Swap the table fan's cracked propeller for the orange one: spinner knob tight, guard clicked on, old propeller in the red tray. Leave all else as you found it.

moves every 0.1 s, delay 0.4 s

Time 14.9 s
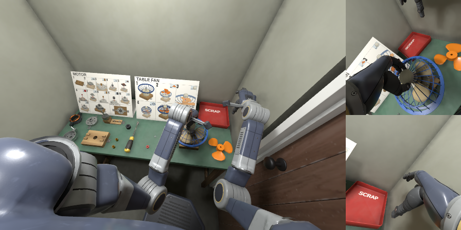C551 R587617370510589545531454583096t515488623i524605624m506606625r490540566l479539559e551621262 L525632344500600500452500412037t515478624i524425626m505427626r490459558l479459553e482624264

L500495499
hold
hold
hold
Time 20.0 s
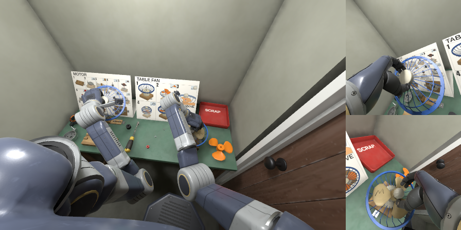C551 R527641345501600500600499496044t515517624i524576625m506576625r490541566l478539560e520604271 L412607364479584550543554427037t514479624i523426625m505428626r490457556l478458551e469627271

R501500498
R500500498500500500500
hold
R501499499
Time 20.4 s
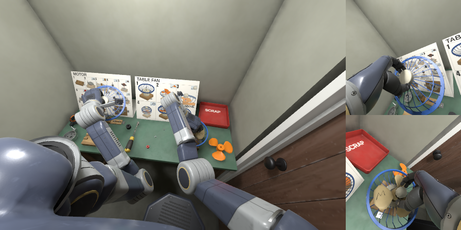C551 R527644345500600500598500481044t515517624i524576625m506576625r490541566l478539560e519600274 L412607364479584550543554427037t514479624i523426625m505428626r490457556l478458551e469627271

hold
hold
hold
Rt500506500i500495500m500495500
R501499499500499500500
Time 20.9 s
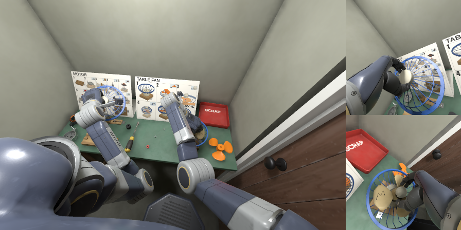C551 R527644345500600500598500480044t515517624i524576625m506576625r490541566l478539560e519600274 L412607364479584550543554427037t514479624i523426625m505428626r490457556l478458551e469627271

Ri500495500
R501500498500499500500t500504500i500495500m500495500
R501500498t500504500i500495500
R501499499500499500500i500495500m500496500
R501499499t500499500i500499500m500499500
R501499499501498500500t501515496i499493498m500493497r500500498l501500499
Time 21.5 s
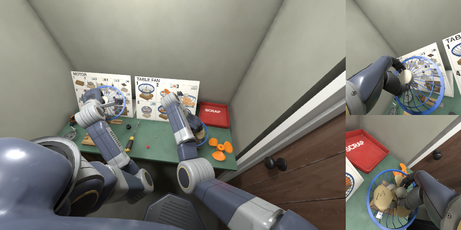C551 R527644345500600500598500481034t515523624i524571625m506572625r490541566l478539560e519600274 L412607364479584550543554427037t514479624i523426625m505428626r490457556l478458551e469627271

Rt503530489i498486495m500486494r500500497l501500497
R500499499500495501500t504540482i497480493m499481492
R501499499500478501500r500500497l501500497e501517482
R501499499500458500500t503538483i498480493m499481492r500500497l501501497 Lt503459483i498524493m501522491
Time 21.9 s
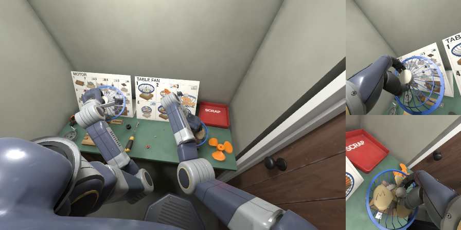C551 R528644345500600500598499482029t515524625i524568626m506569625r490541566l478539560e519601274 L412607364479584550543554427037t514479624i523426625m505428626r490457556l478458551e469627271

R501499499501449500500 L501498498501500500500
R501499500501447500500t497538483i499479493m501484493r500500497l500500498
R500499500500446500500t495538483l500500498
R501499500500447500500
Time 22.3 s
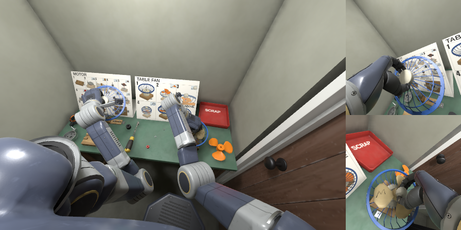C551 R528644345499600500600501498024t518527624i523567625m505567624r490540563l479539557e520605270 L412608364480584550543554427037t514479624i523426625m505428626r490457556l478458551e469627271

R501500499501448500500i496481493m501483492r500501497l500501498
R502500499501448500500
R503500499500448500500 Lt507458484m499522492
R503500500500448500500
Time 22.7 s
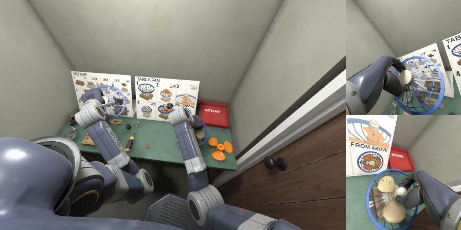C551 R527644345500600499572501569024t519527624i525566625m505566625r490540560l479540554e529619256 L412607364480584551543554428038t512479624i523426625m507427626r490457556l478458551e469627271

R503500500501448501500m500481492r500501499l500501499
R503499501500448501500e506492523
R502499501500447501500
R502499502500447501500t503539482r499501499
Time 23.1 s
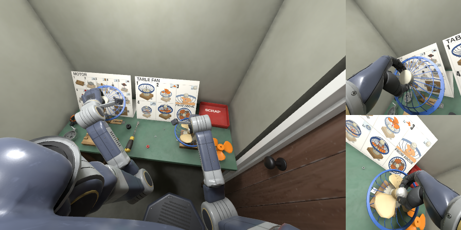C551 R527644345501600499501501600024t515527624i524565625m506567625r490541557l479540552e540624250 L412607364480584551543554428038t512479624i523427625m507427626r490457556l478458551e469627271

R502499502500448501500
R501499502500448501500 Lt507458483
R501499502500448501500
R500499502500448501500
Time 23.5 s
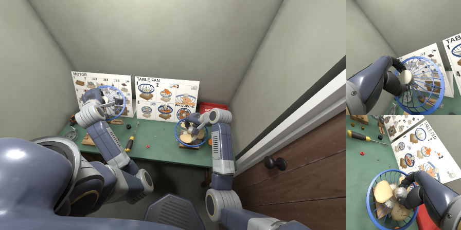C551 R527644345501600500429501571024t514527624i524565625m507567625r490542556l478541551e543622259 L412607365480584551543554428038t512480624i523427625m507427626r490457556l478458551e469627271

R500499502500447500500
R500498501500451500500
R500498501499470500500
Lt507457483
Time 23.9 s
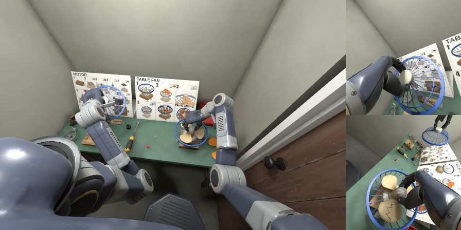C551 R527644345501600500400501500024t515527624i524565625m507567625r490542556l478542551e548611276 L411607365479584551543554428038t513480624i523426625m507428626r490457556l478458551e469627271

hold
hold
R500499499500500500500
hold
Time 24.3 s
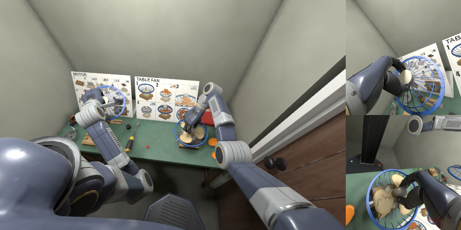C551 R528644345500600500421500439024t516527624i525566625m507568625r490542556l478542551e551596290 L411607364479584551543554428038t513480624i523426625m507428626r490457556l478458551e469627271

hold
hold
R499499500500501500500t502524492i498488497m499488496
Rt500504499i500498499m500498499
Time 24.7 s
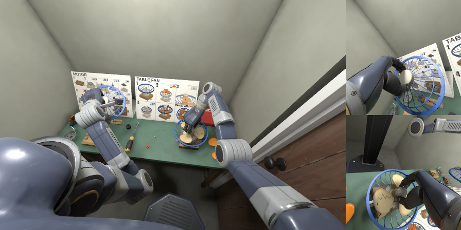C551 R528644345500600500422500438024t515527624i525566625m507568625r490542556l478542551e551596290 L411607364479584551543554428038t514480624i523426625m507428626r490457556l478458551e469627271

R499499500500501500500t500499500i500501500m500501500
R499499499500505500500t500498500i499502500m500502500
R499499499500524500500t499497500i499503500m500503500
R500499499500543500500t499493500i499506500m500506500r500499501l500499501
R501499497499551500500i499507500m499504500r501497503l501498503
R501499497499552500500t500496500i499504500m499502500r500498506l501498505
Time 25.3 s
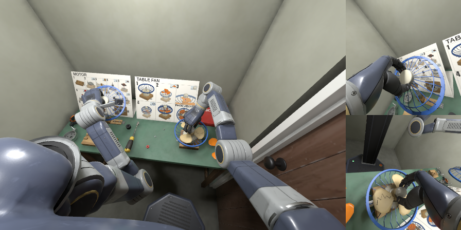C551 R528644345500600501421500439029t516525624i525568625m508570625r490542556l478542551e551596290 L411607364480584551543554428038t514480624i523426625m507428626r490457556l478458551e469627271

R501500498500552500500t500499500i500501500r500499505
R501500499501552500500t500501500i500499500
R500499499500553500500r500500502l500500502 Lt507457483
R500499499500553500500r500500502e489517463
